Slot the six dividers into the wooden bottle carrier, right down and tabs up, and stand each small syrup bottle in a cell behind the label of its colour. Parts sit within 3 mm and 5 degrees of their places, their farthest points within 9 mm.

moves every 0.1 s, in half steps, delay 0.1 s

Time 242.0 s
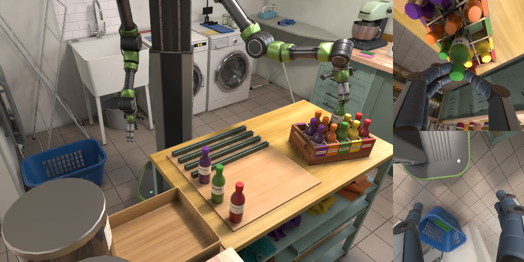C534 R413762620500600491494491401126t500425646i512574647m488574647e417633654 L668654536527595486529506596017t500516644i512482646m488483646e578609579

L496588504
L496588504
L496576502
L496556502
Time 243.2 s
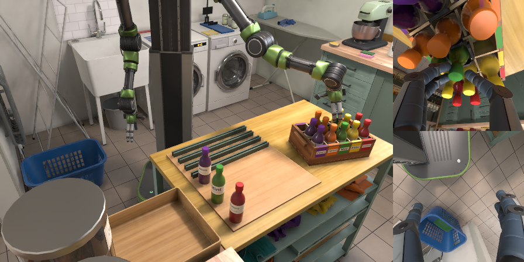C534 R413762620500600491494491401126t500425646i512574647m488574647e417633654 L667677536528595486529506596026t500521645i512478647m488478647e579609579

Lt500503501i500499500
Lm500500499
Lm500501500
Lt500501500
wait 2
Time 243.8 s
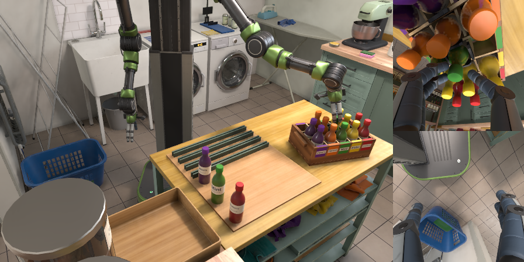C534 R413762620500600491494491401126t500425646i512574647m488574647e417633654 L667677536528595486529506596033t500526646i512475647m488476647e578609579

hold
hold
L500498502
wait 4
L494468500
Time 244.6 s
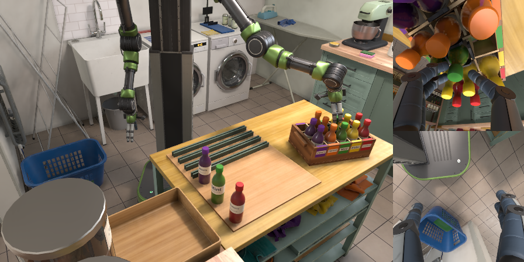C534 R413762620500600491494491401126t500425646i512574647m488574647e417633654 L668677536528595486529506596033t500526646i512475647m488476647e579609579

L484442496500504500500
L452426484502516502500
L418432470502528504500t500502500i500499500m500498500
L386448458504540506500
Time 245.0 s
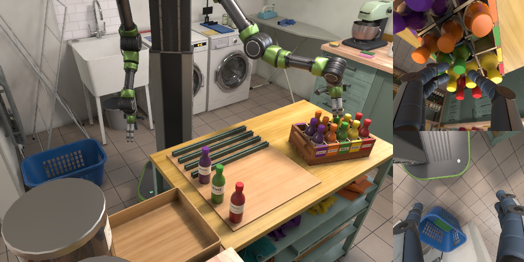C534 R413762620499600491494491401126t500425646i512574647m488574647e417633654 L664670535527595485533506594034t500526646i512475647m488476647e577611579

L368464448504546508500t500501500
L360478446504548508500i500499500
L358488444506550508500
L358494444506550506500
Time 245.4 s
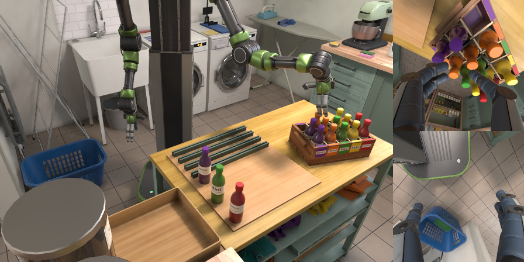C534 R413762620500600491494491401126t500425646i512574647m488574647e417633654 L645664527519596482554505584037t500527646i512474647m488474647e565620581

L358496444506550506500
L358498444506550506500
L358498444506550506500
L358498442506552506500
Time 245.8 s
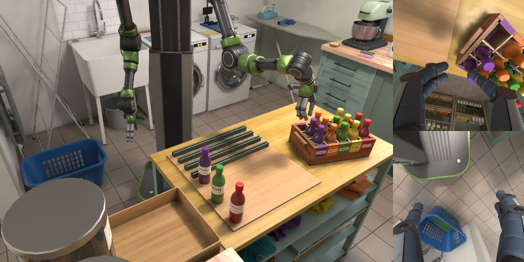C534 R413762620500600491495491401126t500425646i512574647m488574647e417633654 L623664517511598481574505567037t500527646i512474647m488474647e553625583

L358498442506552506500
L358498442506550506500
L358496442508550504500
L356498442508550504500
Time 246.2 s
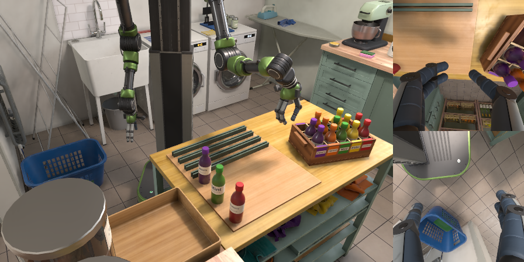C534 R413762620500600491494491401126t500425646i512574647m488574647e417633654 L601664508503598483589505545037t500527646i512474647m488474647e544628584

L356498442508550502500
L356498442508550502500
L358498442508550502500
L358498442508552502500
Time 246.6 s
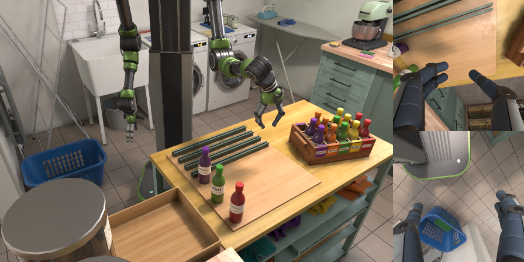C534 R413762620500600491494491401126t500425646i512574647m488574647e417633654 L578664499499599487598504519037t500527646i512474647m488474647e537629582

L358498442508552502500
L358498442508550500500
L358498442508550500500
L356498442506550500500
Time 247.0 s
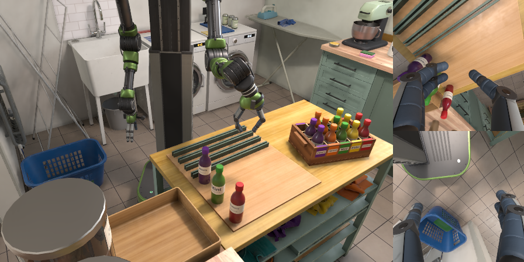C534 R413762620500600491494491401126t500425646i512574647m488574647e417633654 L556664489496600493600504492037t500527646i512474647m488474647e531628578

L356500442506550500500
L356504442508550498500
L360508444506550498500
L378520452506544498500
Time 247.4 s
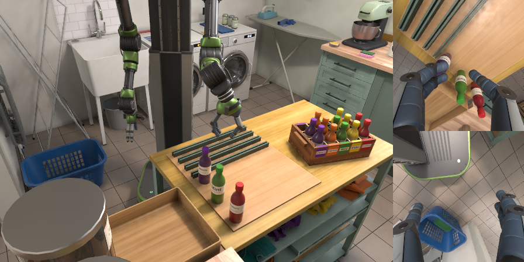C534 R413762620500600491494491401126t500425646i512574647m488574647e417633654 L534664480495600499594504466037t500527646i512474647m488474647e524625572

L402528462504534498500
L438524476502522498500
L468516488
hold
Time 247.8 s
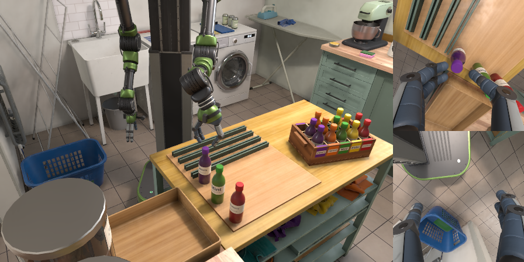C534 R413762620500600491494491401126t500425646i512574647m488574647e417633654 L519668474497600502586504450037t500527646i512474647m488474647e518621567

hold
hold
hold
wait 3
L502500502
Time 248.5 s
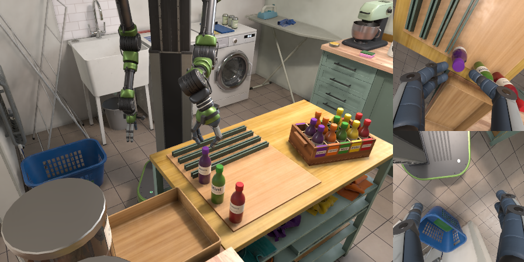C534 R413762620500600491494491401126t500425646i512574647m488574647e417633654 L519669473497600502586504448037t500527646i512474647m488474647e517621566

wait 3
L500514502500500502500
L500528504t500496500i500504500m500505500
L500544504t500495500i500505500
L500548504t500495500i500505500m500505500
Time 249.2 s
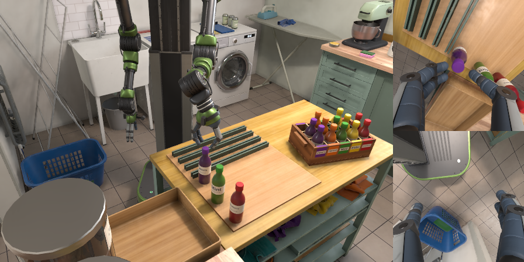C534 R413762620500600491494491401126t500425646i512574647m488574647e417633654 L519671473496600502586504448035t500527646i512474647m488475647e517621567

L500536502t500495500i500505500m500505500
Lt500495500i500505500m500505500
Lt500495500i500505500m500505500
Lt500499500i500505500m500505500
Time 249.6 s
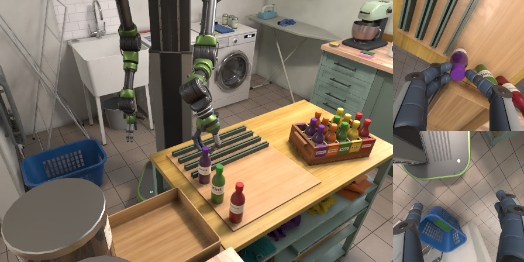C534 R413762620500600491494491401126t500425646i512574647m488574647e417633654 L519677473496600502586505449022t500520646i512481647m488481647e517621567

Lt500496499i500503499m500503499
L500500502t500486494i500509496m500510496
Lt500477489i500516493m500516493
Lt500475488i500518492m500518492
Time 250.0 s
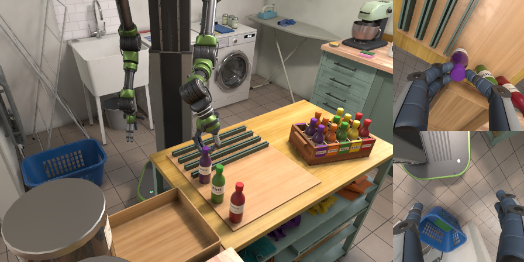C534 R413762620500600491494491401126t500425646i512574647m488574647e417633654 L519677473496600502586504449018t500518645i512483646m488484646e517621567

L500494502t500477489i500518493
L502470504
L508440506
L520402512
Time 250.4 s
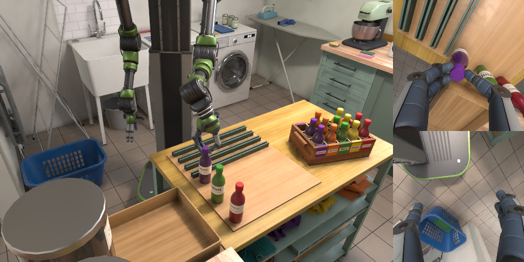C534 R413762620500600491494491401126t500425646i512574647m488574647e417633654 L519676474496600503586505448017t500517645i512483646m488484646e517622567

L534378522498498500500
L558370538500496500500
L580384552500494500500
L602412562502494500500
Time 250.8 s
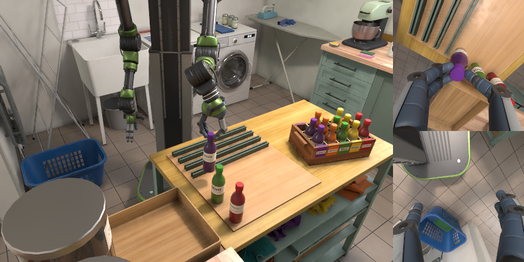C534 R413762620500600491494491401126t500425646i512574647m488574647e417633655 L525659477496600502586504449017t500517645i512483646m488484646e519623568

L616440568502492500500
L622462572502492500500
L626476576500492500500
L626484578500492500500
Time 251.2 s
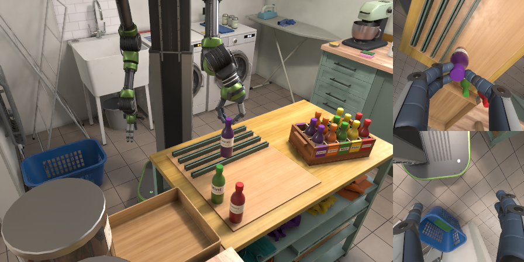C534 R413762620500600491494491401126t500425646i512574647m488574647e417633655 L542651487495600502588505453017t500517645i512483646m488484646e525626573

L628490580500492500500
L628492580500492500500
L628494580502492500500
L626494578500492500500
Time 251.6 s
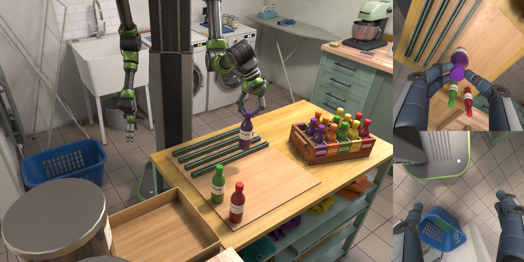C534 R413762620500600491494491401126t500425646i512574647m488574647e417633654 L563650498495600502590506457017t500517645i512483646m488484646e532629581

L626494578502492500500
L626494578500492500500
L628492580500492500500
L628492580500492500500
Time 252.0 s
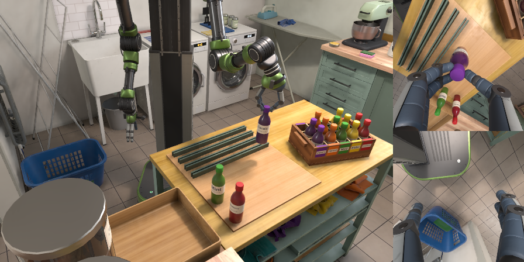C534 R413762620500600491494491401126t500425646i512574647m488574647e417633654 L583651510494600502592506461017t500517645i512483646m488484646e538631587

L626492580500492500500
L626492578500492498500
L626492578500492498500
L626492578500492500500
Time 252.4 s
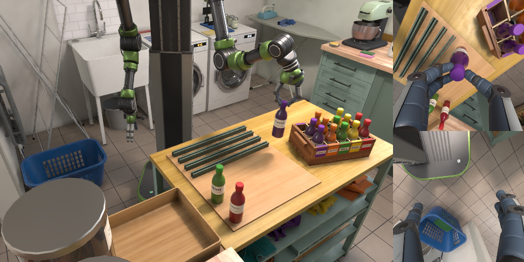C534 R413762620500600491494491401126t500425646i512574647m488574647e417633654 L603651522493600502593507465017t500517645i512483646m488484646e544631591

L626492580502490500500
L626494580
L624496578500492500500
L610500570500492498500
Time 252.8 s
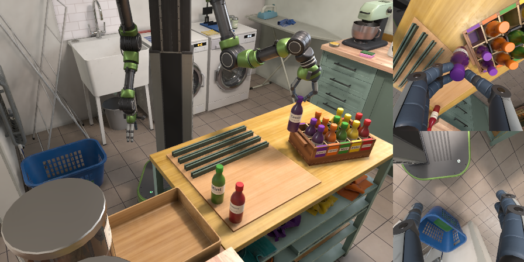C534 R413762620500600491494491401126t500425646i512574647m488574647e417633654 L623651534493600502595508469017t500517645i512483646m488484646e552629592

L590504558
L556502538500496498500
L528498522
hold
